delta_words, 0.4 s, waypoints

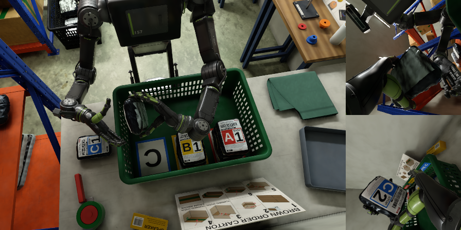R -206 759 315, 93 -33 15, 28 38 -88, 96, tips 15 -36 107, 21 129 107, 4 130 109, -12 130 106, -30 123 86. L -129 699 304, -93 -10 -34, 28 38 -88, 96, tips 15 17 119, 22 -118 116, 5 -115 120, -12 -114 118, -28 -111 98. Base. Camera 1087, -1 91 41, 100 1 0

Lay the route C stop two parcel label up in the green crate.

R right 36 up 25 away 3 tipaway 1 ccw 2 tipleft 4t500509506i500495504m500497502r500499501l500500499 L up 1 tipaway 0t497471505i500510504m500510502r500506502l500500500 B500500500
